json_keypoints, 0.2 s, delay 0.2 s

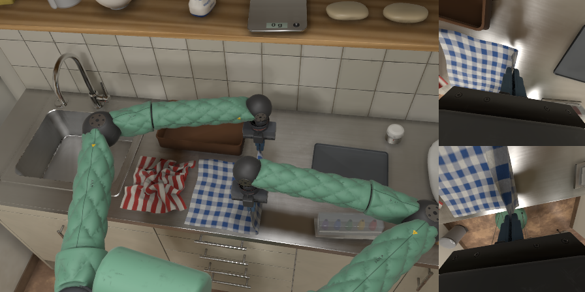R 537 -114 151, 0 -1 -100, 2 -100 1, 3. L 786 -109 151, 1 -1 -100, 2 -100 1, 3. Base. Camera -120 -258 1351, 58 20 -79, 20 -98 -10
{"right": {"points": [537.2, -113.0, 271.2, 536.4, -103.0, 151.1, 536.8, -125.8, 151.4]}, "left": {"points": [785.5, -108.1, 271.3, 786.4, -120.4, 151.4, 785.9, -97.6, 151.2]}, "base": [0.0, 0.0, 0.000]}

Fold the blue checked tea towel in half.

{"right": {"points": [537.6, -23.6, 256.3, 537.0, -17.0, 135.8, 537.4, -42.4, 137.1]}, "left": {"points": [786.8, -18.3, 255.8, 787.3, -36.4, 136.5, 786.8, -11.4, 135.4]}, "base": [-0.1, 0.0, 0.000]}
